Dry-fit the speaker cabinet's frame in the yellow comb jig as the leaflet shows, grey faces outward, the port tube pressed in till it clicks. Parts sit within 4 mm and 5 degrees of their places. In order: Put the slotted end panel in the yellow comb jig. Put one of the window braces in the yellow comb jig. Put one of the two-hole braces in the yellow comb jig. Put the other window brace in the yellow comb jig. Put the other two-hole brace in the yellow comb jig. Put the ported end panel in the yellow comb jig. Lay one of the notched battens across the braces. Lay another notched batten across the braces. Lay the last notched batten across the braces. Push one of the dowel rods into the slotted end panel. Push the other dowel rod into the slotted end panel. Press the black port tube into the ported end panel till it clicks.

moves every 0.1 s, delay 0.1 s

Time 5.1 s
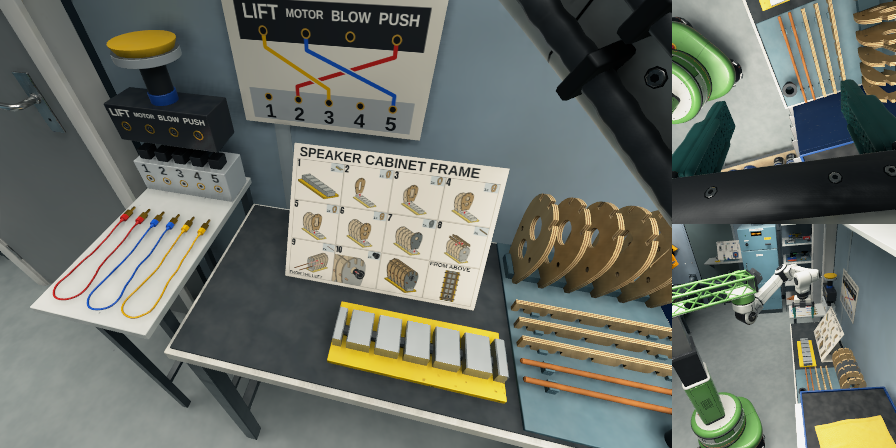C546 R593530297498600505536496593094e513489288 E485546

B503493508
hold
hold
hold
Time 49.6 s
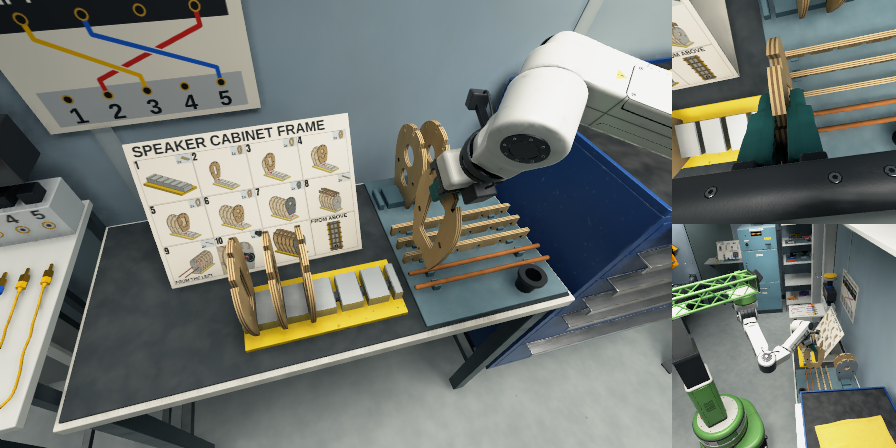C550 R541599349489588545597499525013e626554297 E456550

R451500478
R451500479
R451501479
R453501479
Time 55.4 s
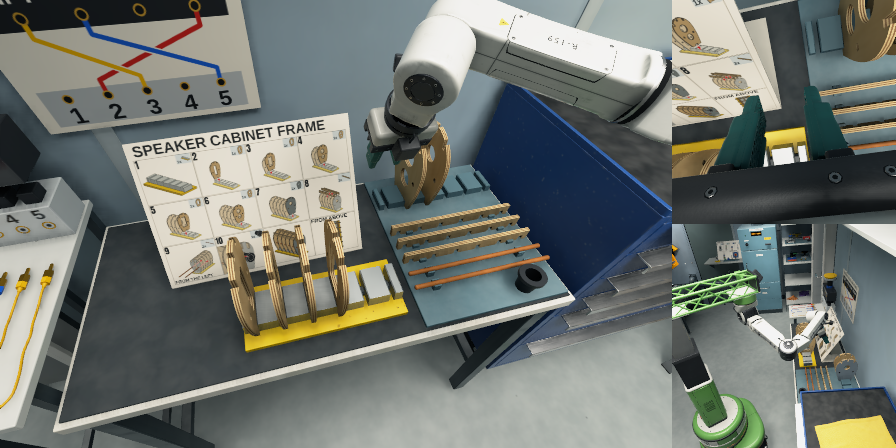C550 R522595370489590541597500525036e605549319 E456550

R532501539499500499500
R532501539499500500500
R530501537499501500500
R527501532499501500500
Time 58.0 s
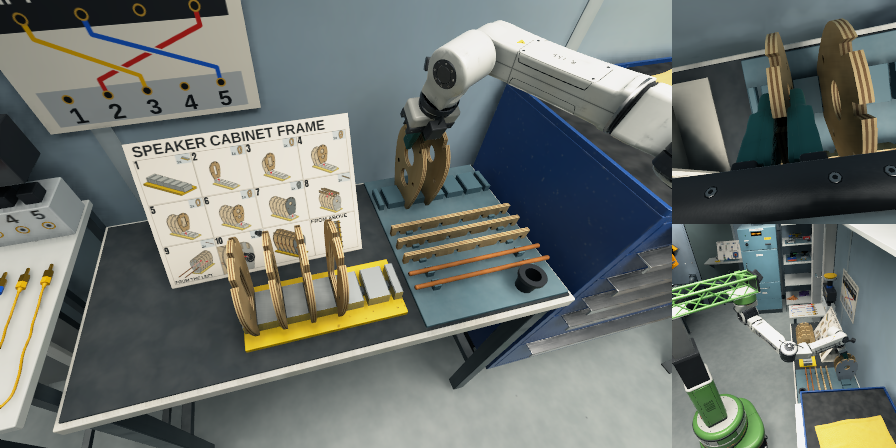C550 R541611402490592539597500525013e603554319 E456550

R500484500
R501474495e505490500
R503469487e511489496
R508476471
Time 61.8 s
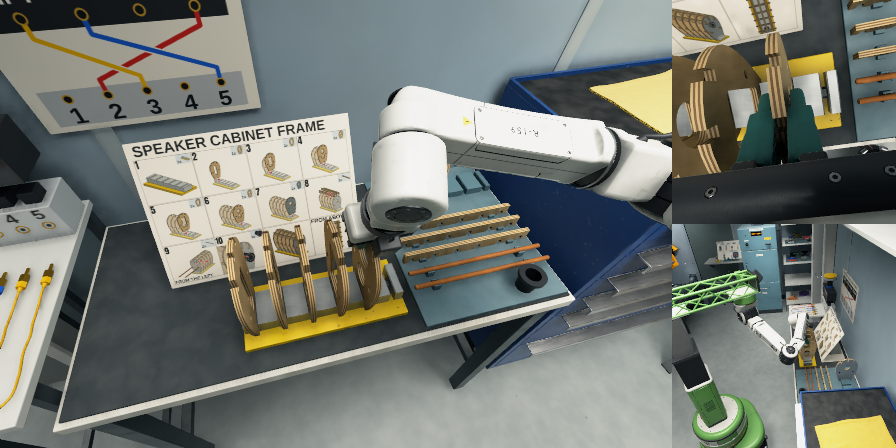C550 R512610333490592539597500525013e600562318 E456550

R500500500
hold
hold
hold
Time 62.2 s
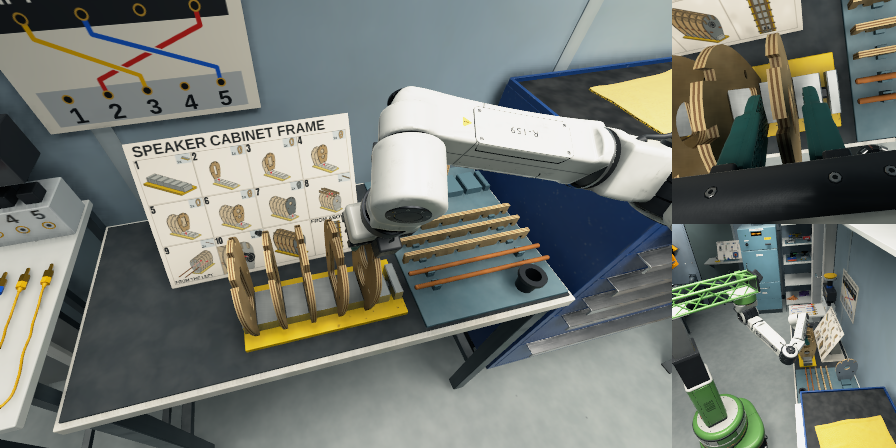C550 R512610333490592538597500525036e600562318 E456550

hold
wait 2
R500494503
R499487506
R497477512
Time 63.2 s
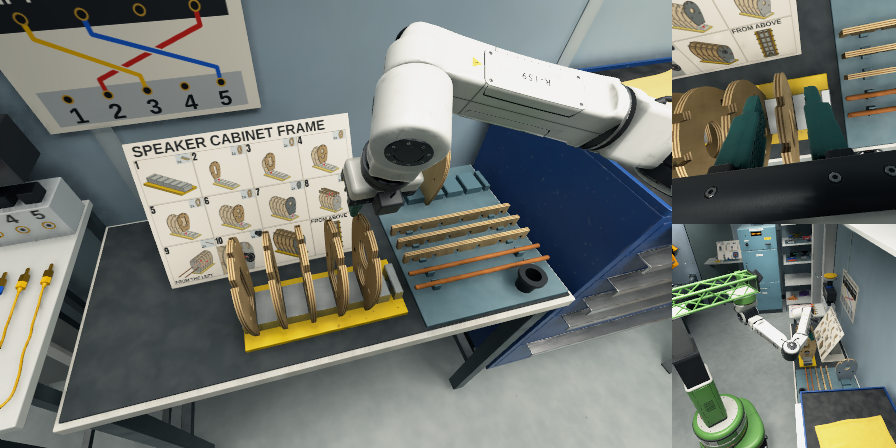C550 R512597343490592538597500525036e599555321 E456550

R529496539501500501500
R533500540
R533501540
R532501540e514501488
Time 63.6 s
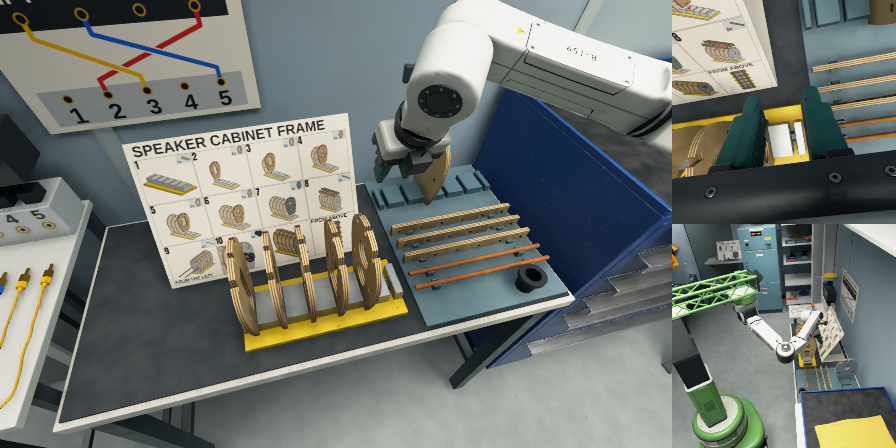C550 R524595360490592539597500525036e609551316 E456550

R532501540501500500500
R533501540
R533501540
R533501540
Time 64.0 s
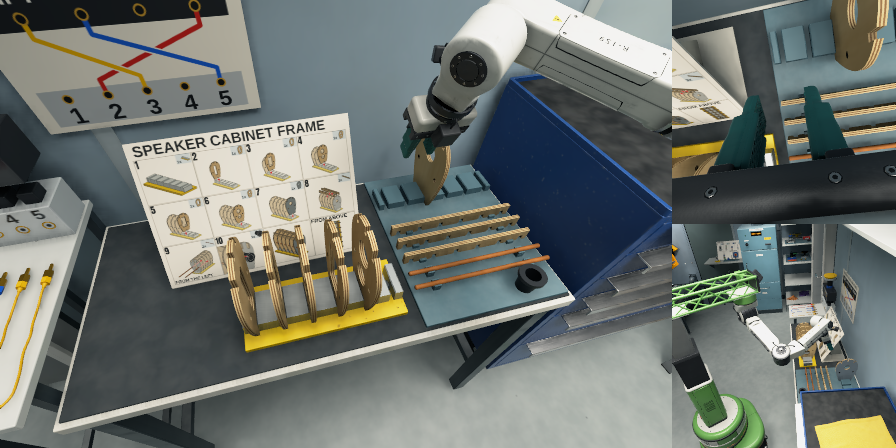C550 R538596378490592539597500525036e614551312 E456550

R532501539
R530500536
R526501532501501500500
R519501523
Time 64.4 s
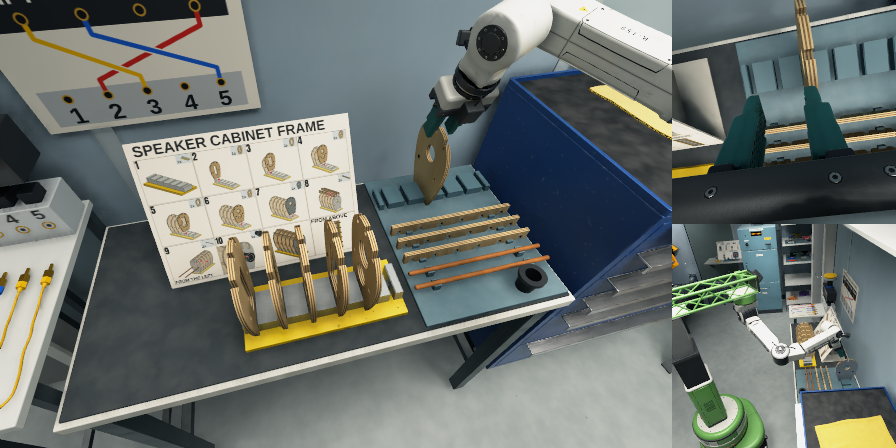C550 R551596394489592539597500525036e615550311 E456550

R512500514501500500500
R506499507
hold
hold
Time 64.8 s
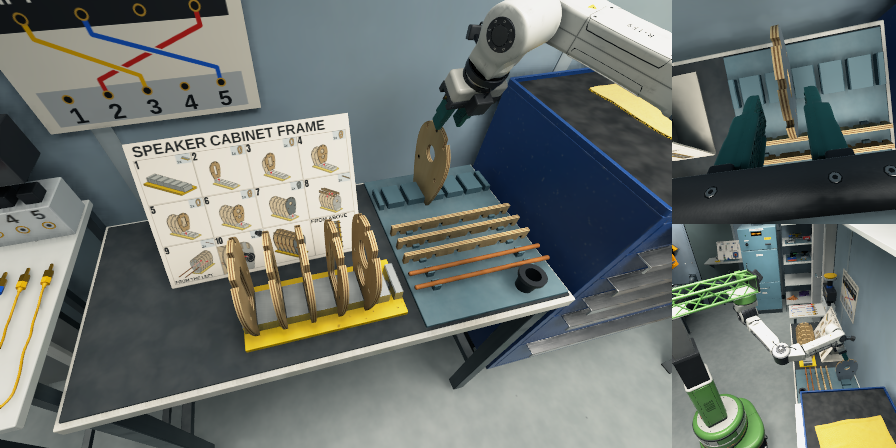C550 R556596400489591540597500525036e614549312 E456550

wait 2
R499504501
R499510504
R498517507
R497521509
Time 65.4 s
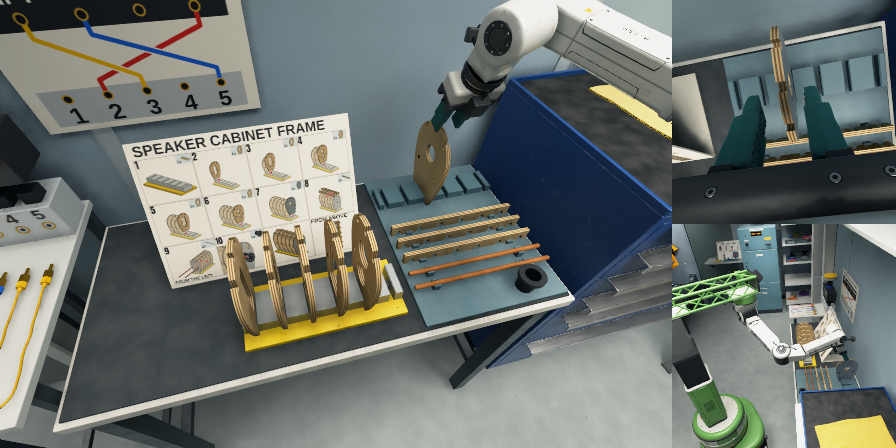C550 R555598400489591540597500525036e613550313 E456550

R497523509
R497523509500500500464
R498519507
R498512505
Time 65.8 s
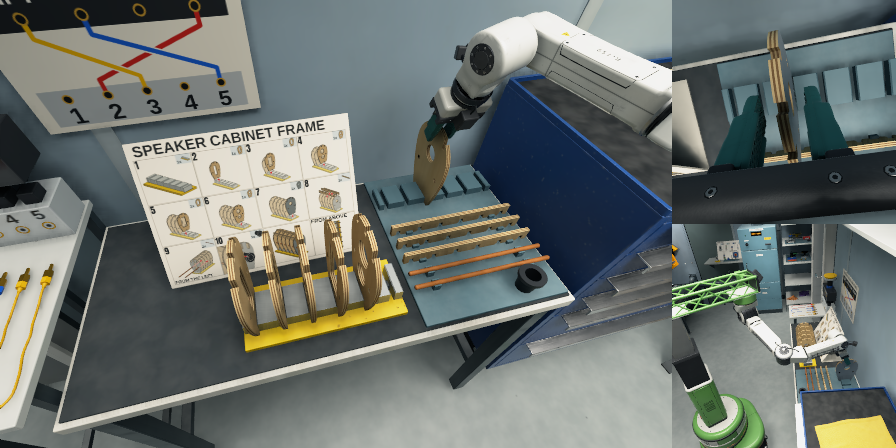C550 R554608404489591539597500525036e609555314 E456550

R499505503
R500502501
hold
hold
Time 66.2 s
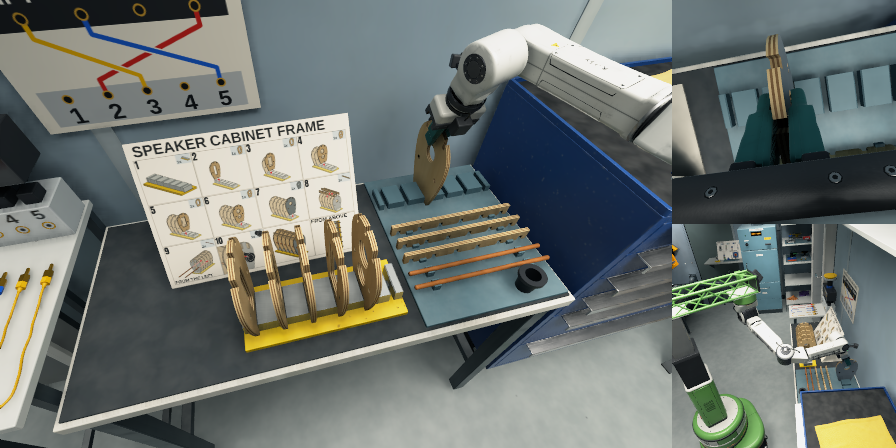C550 R553611406489591540597500525014e608556315 E456550

hold
R500493500
R500485499
R501473495
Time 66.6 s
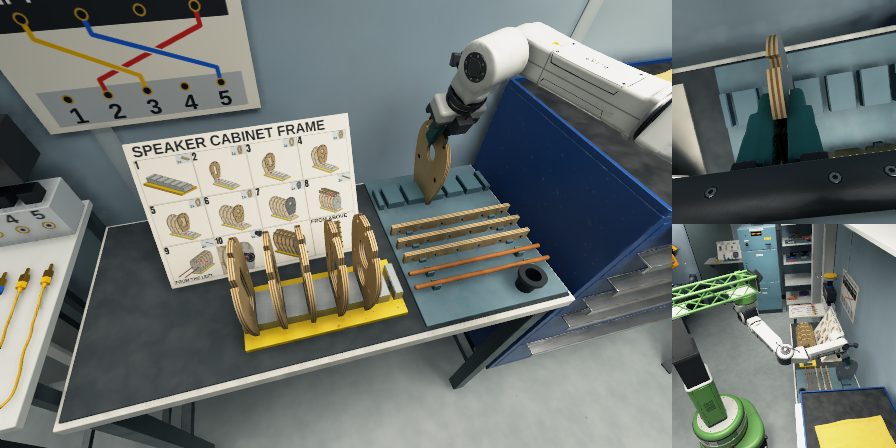C550 R553610406489591540597500525013e608556315 E456550

R504468487
R507476471
R511489456e529504472
R513496449500500500500
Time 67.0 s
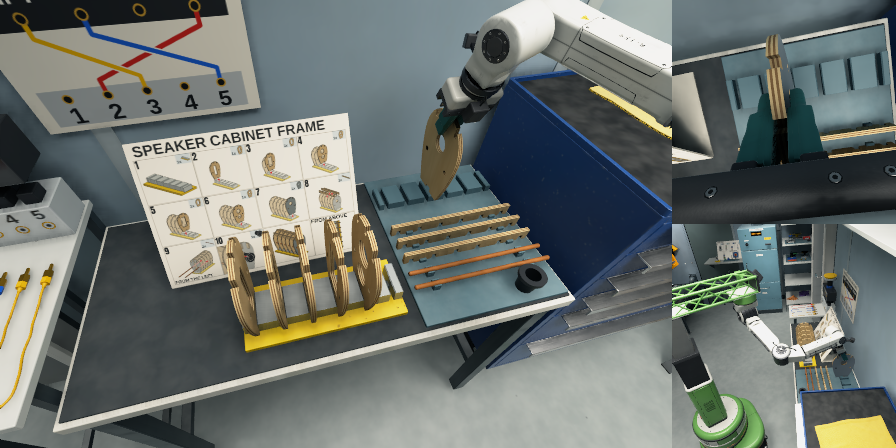C550 R556599397490591540597500525013e614551312 E456550

R512497447
R508498446
R501499446
R488500449
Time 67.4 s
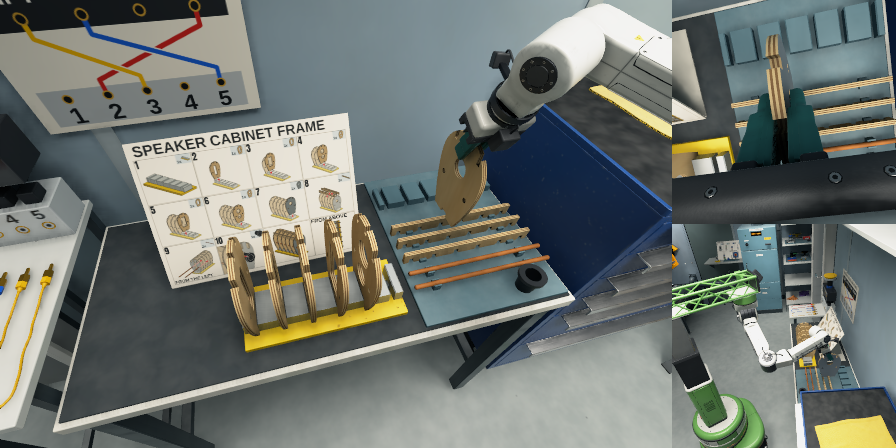C550 R560598374490591540597500525013e626553297 E456550

R476501453
R465502458
R458502464
R454503466
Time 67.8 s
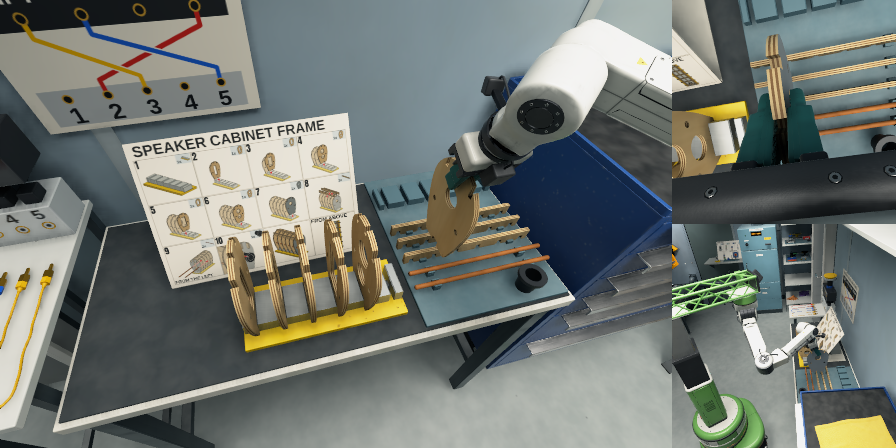C550 R549599355490591540597500525013e629555292 E456550

R455503467
R458502469
R462502473e472511525
R472501479
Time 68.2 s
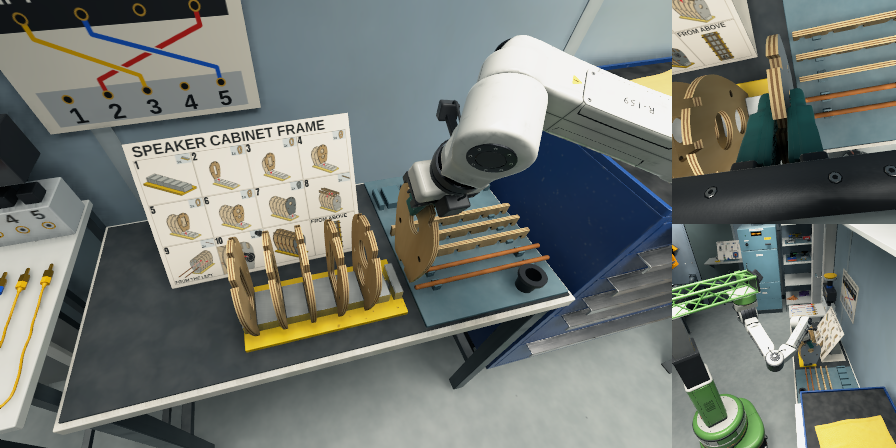C550 R531600341490591540597500525013e620558303 E456550

R482500487
R492500494
hold
hold
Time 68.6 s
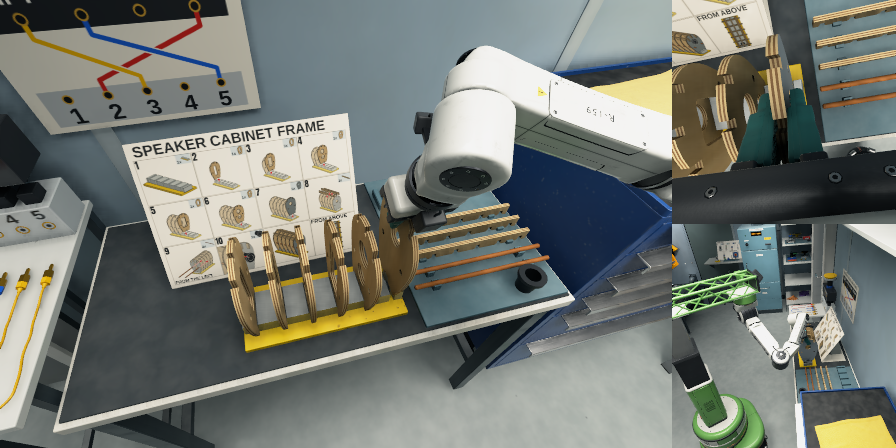C550 R525601337490591540597500525013e612561309 E456550

R500499500
hold
R500502500
R500505500
R500508499
R501511499
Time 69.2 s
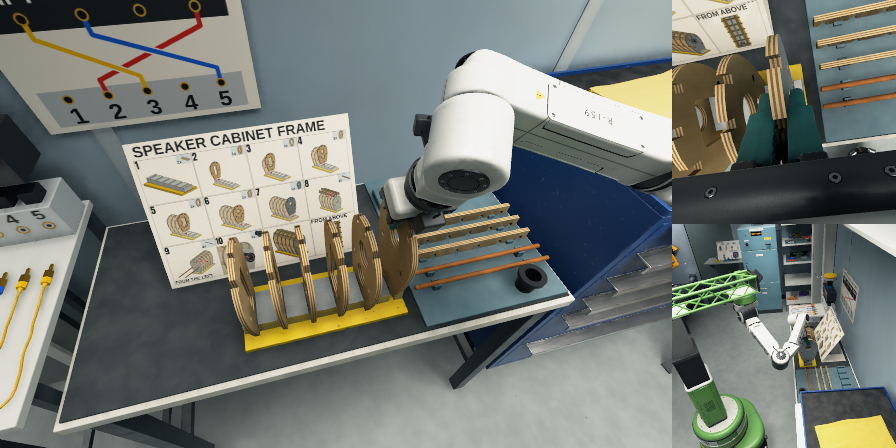C550 R524602337490591540597500525013e612562309 E456550

R501513500
R500514500
R500513500
R500510500
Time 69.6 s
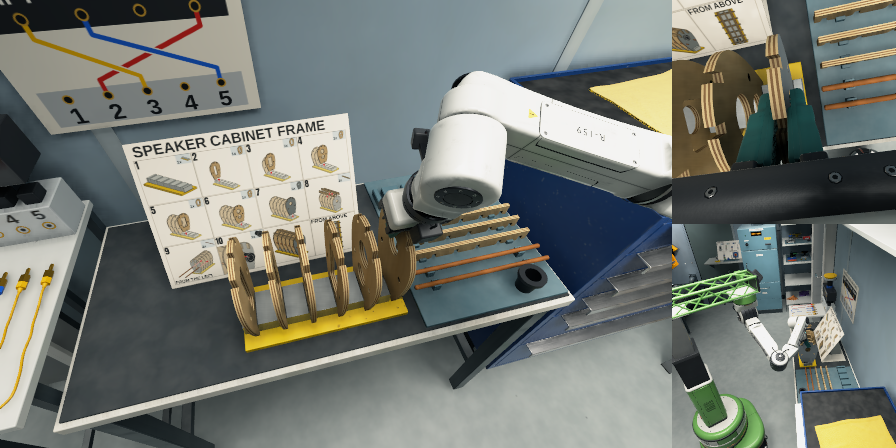C550 R525608337490591540597500525013e613565307 E456550

hold
R500501499
hold
hold
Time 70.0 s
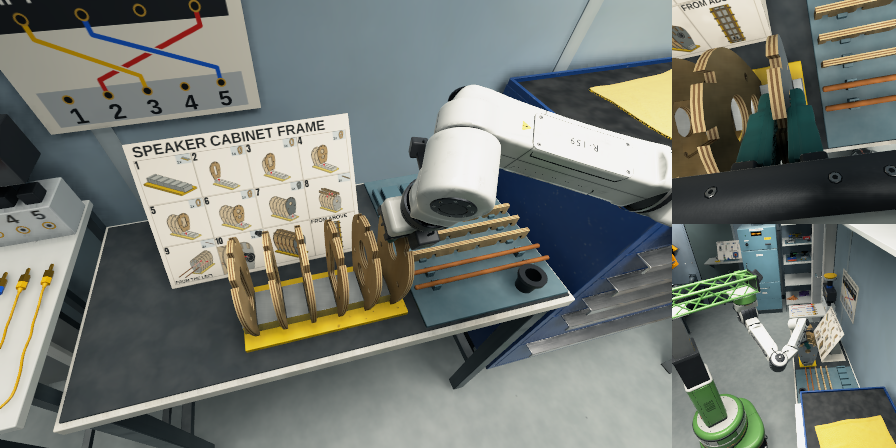C550 R525610337490591540597500525013e613566306 E456550

R500500500500500500523
hold
hold
hold
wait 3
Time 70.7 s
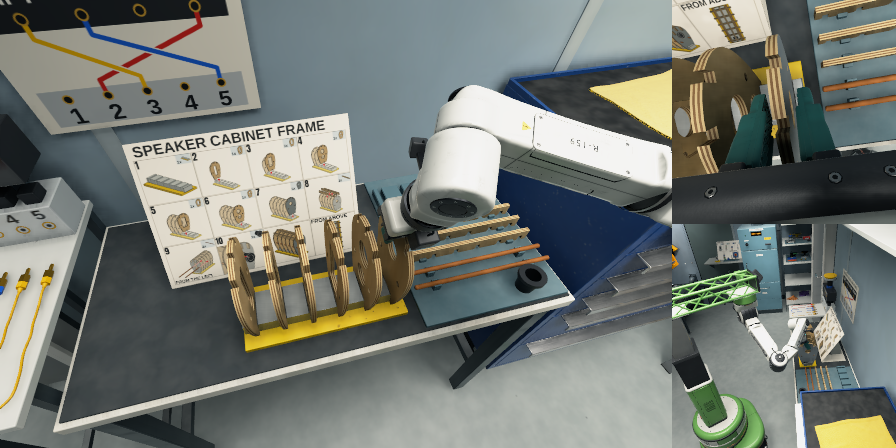C550 R525611337490591540597500525029e613566306 E456550

hold
hold
hold
R499493503
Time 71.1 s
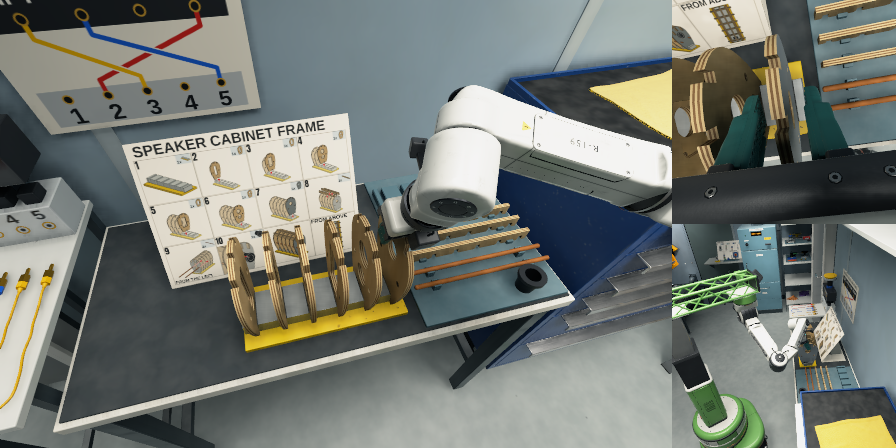C550 R525611337490591540597500525036e613566306 E456550

R498486507
R497474514
R498466519499499500490
R507469522498494497500
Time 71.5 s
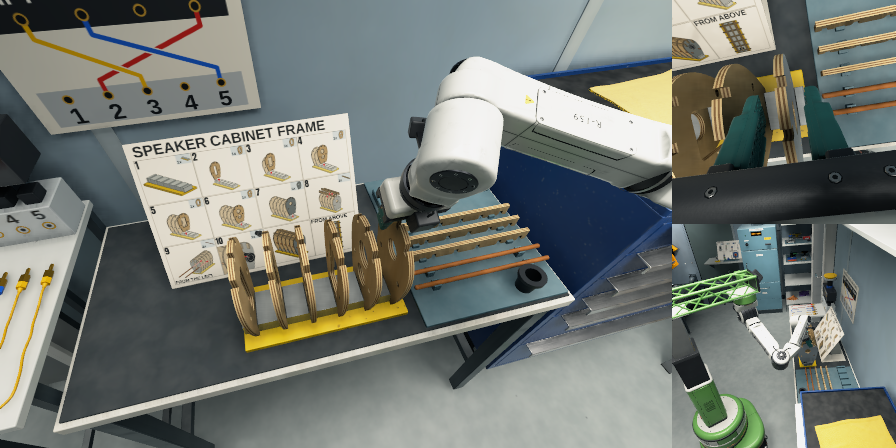C550 R524602341490591540597500525036e612563309 E456550

R519478523497487494500
R532489524495481491500
R541496523493477489500e520478488
R545499523493475487500e519480488
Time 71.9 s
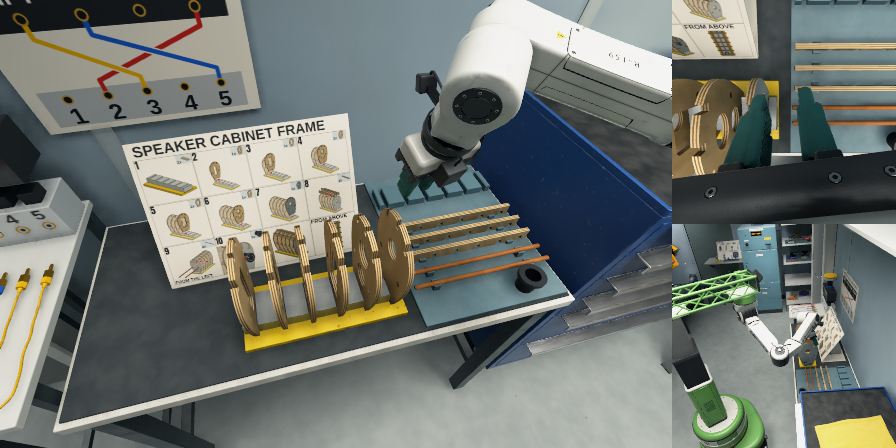C550 R533595351492594532589492545026e616551310 E456550

R546500523493474487500
R546500523493474487500
R546500523493474487500
R543505521493473487500
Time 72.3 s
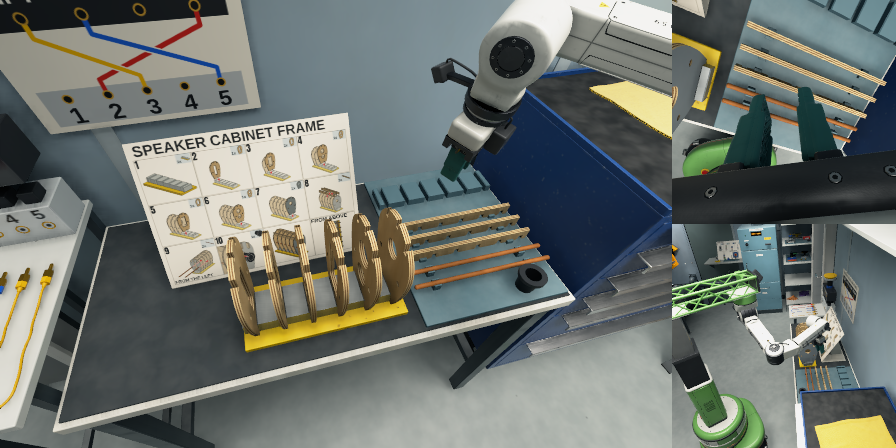C550 R553594361501598520563484576026e622542306 E456550

R539512519492474487500
R532524515492474487500
R524535512493475488500
R515544507494477489500
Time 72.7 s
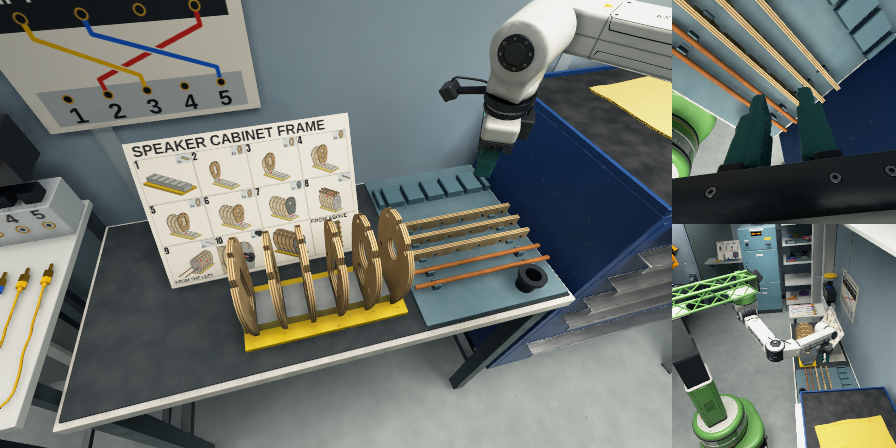C550 R568602369513599511526486596026e622536307 E456550

R508549503495479489500e487518510
R503552500495481490500
R501553500495483491500
R500550499496484492500
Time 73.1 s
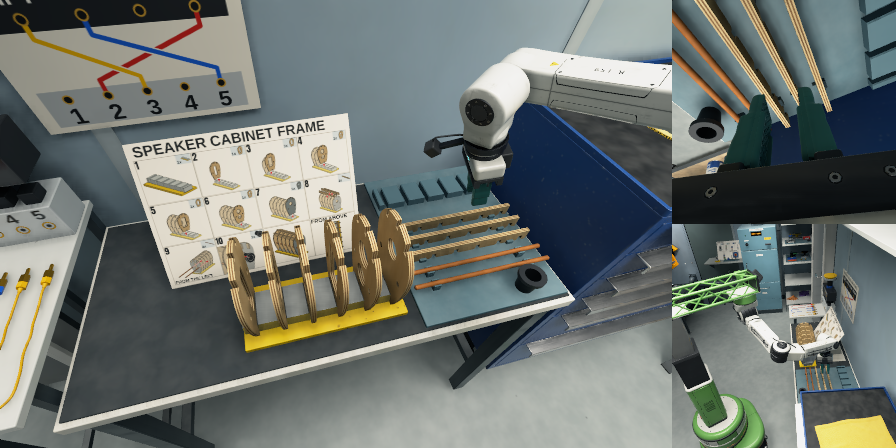C550 R572624370525596508495493600026e617543311 E456550

R500544499497486494500
R500531499498490495500
R500519500498494497500
R499509500499497499500
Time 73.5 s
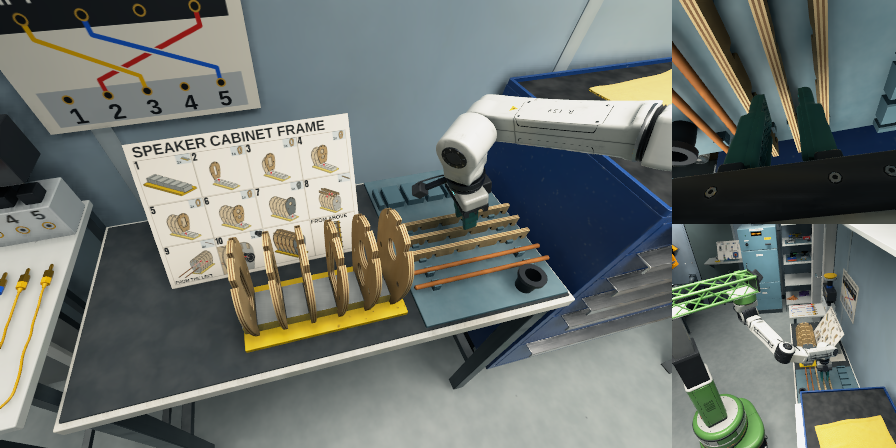C550 R572640370533594509476499597026e610550315 E456550

hold
hold
hold
R501503500
R501507499
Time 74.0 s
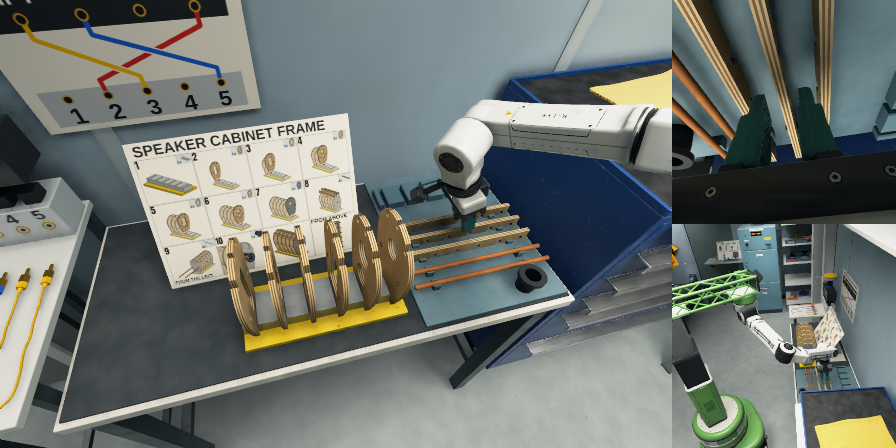C550 R572642370533594509475500597026e609551316 E456550

R500512499e498510498
R500514499
R500513499
R500509499
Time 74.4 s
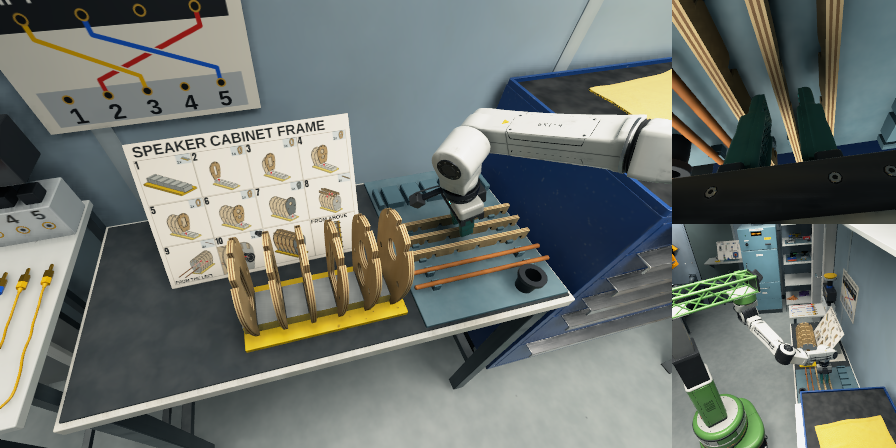C550 R572646370533594509475500597026e608555315 E456550

R500505500
hold
hold
R500499500500500500474
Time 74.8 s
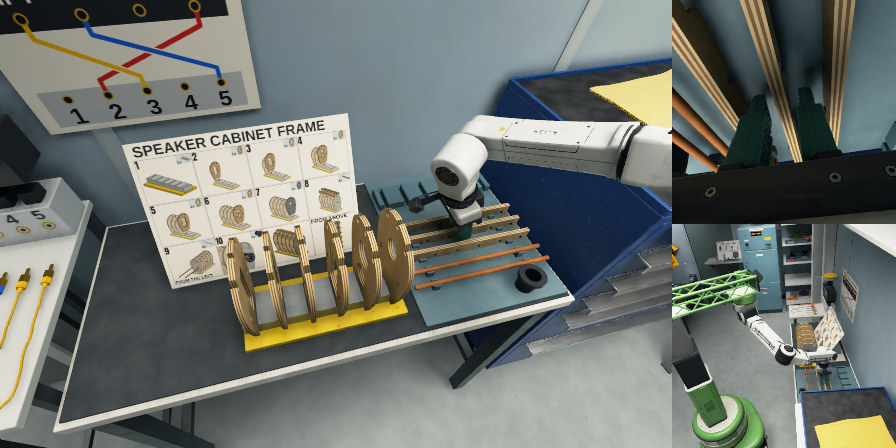C550 R572649370533594509475500597026e607556315 E456550

hold
hold
hold
hold
hold
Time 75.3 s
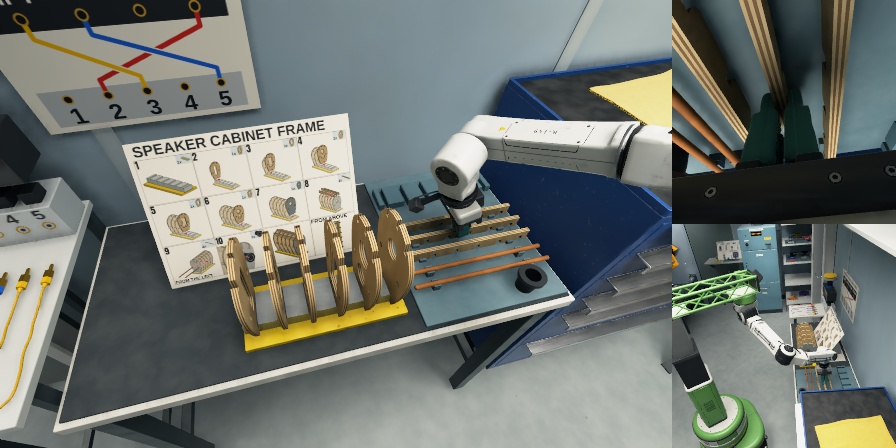C550 R572649370533594509475500597009e608556315 E456550

hold
hold
R500493500
R500486500
R501476499
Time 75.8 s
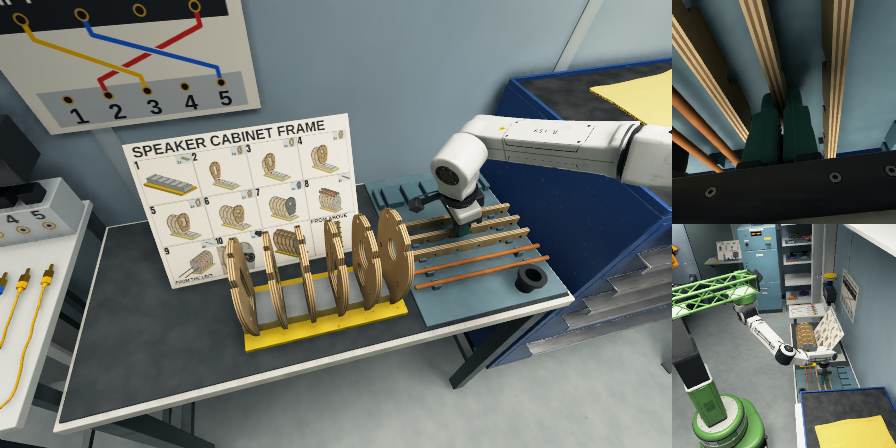C550 R572648370533594509475500597008e608556315 E456550

R501467497501500500500
R502458493503500500500e517477493
R502454489504499501500
R504452486505499501500
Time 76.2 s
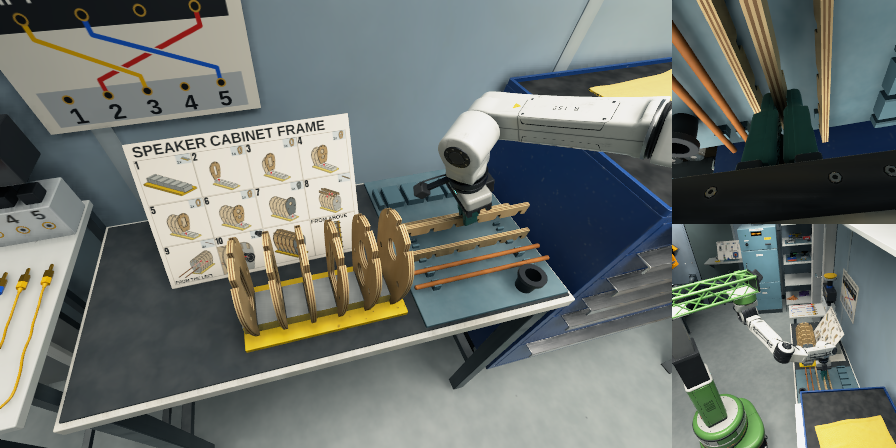C550 R572635368532594511475497597008e613548314 E456550

R504451485505500502500
R504452485505500502500
R503452485506500501500e520473482
R500452483506500501500e516475483
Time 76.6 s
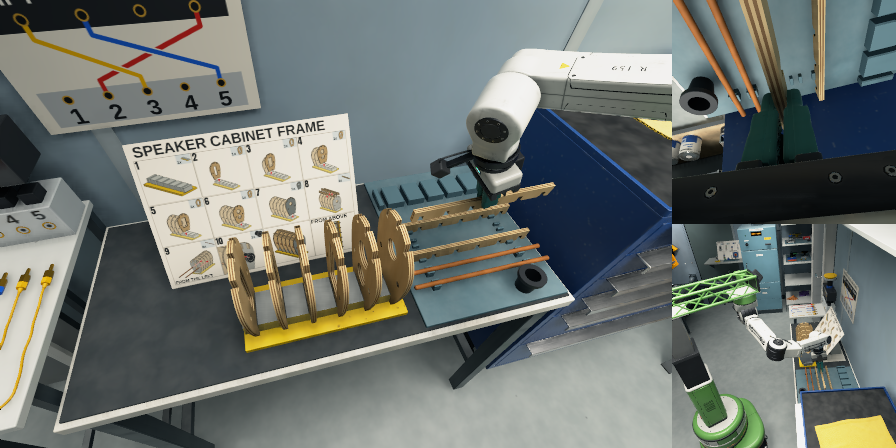C550 R574614362530594519474489596008e622535307 E456550

R495455480506499502500
R485462477506499502500
R474471473507499502500
R465483472507500502500
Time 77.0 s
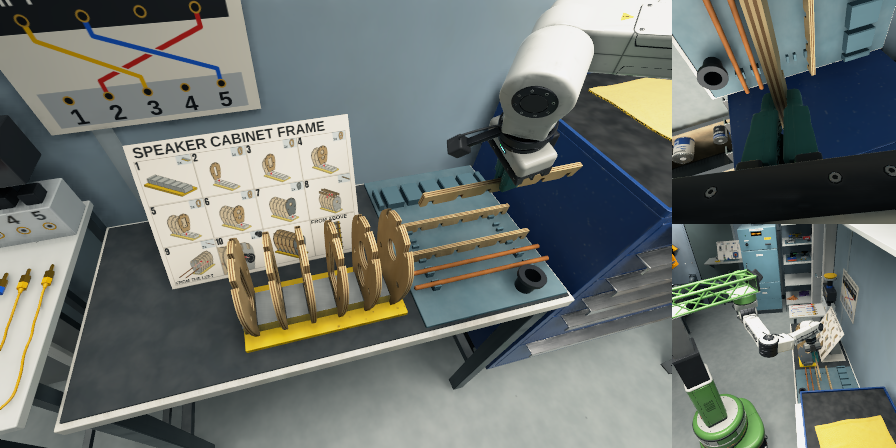C550 R571596353527592528473479594008e628525301 E456550

R460493472506500502500
R460498475505499501500e477507526
R465500478504499501500
R474501483503500501500
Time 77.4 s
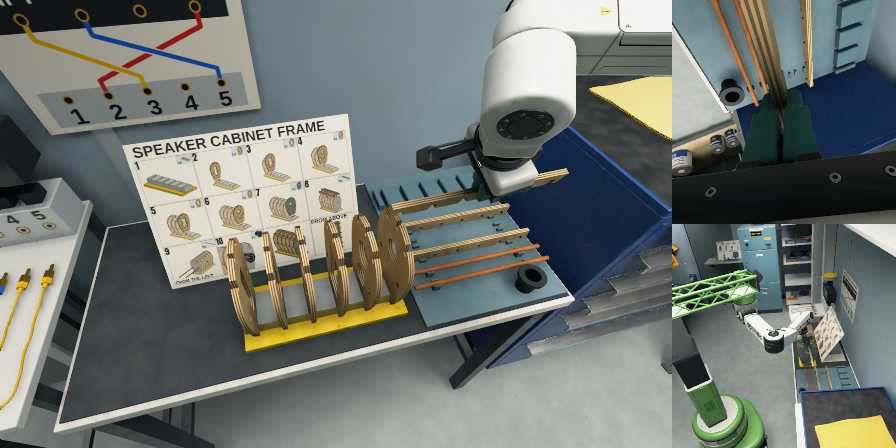C550 R555590342525589538473469591008e622523308 E456550

R484500489502500501500
R493500495
hold
hold
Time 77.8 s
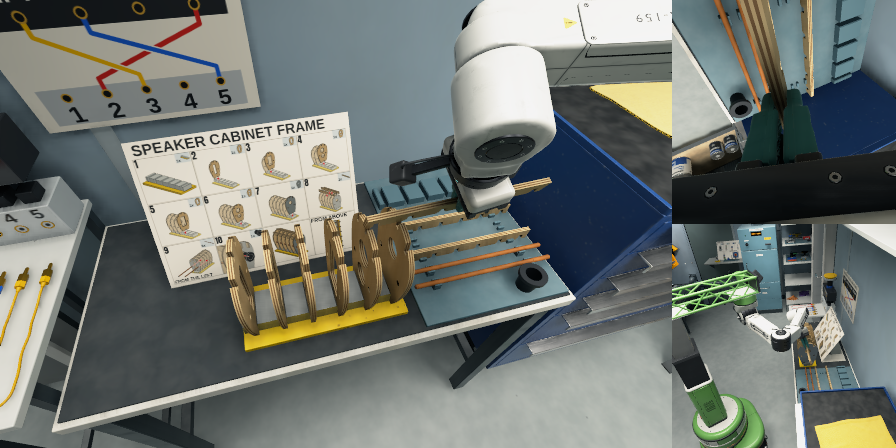C550 R548590336523588541473466590008e616524314 E456550

R500500500 B500501500
B504506499
B510515498
B517526498
